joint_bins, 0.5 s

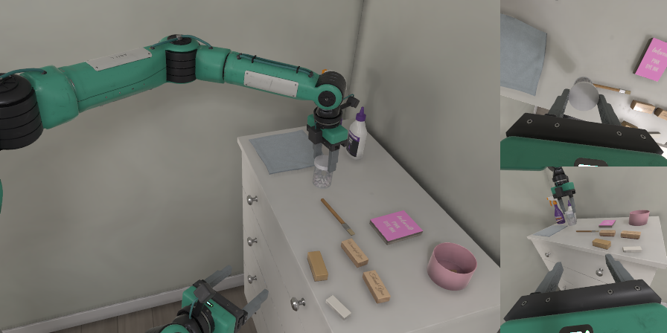R joints 62 0 -96 78 -163 3 -133, 530 332 1032, 17 96 -22, 98 -17 0, 84. L joints 79 78 -85 66 88 -81 44, 542 746 1076, 4 5 -100, 83 -56 0, 55. Torso joints 785. Camera 784 -104 1715, -38 70 -61, 88 48 0

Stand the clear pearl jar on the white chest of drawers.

128 128 128 128 128 128 128 195 118 103 137 41 136 134 65 105 128
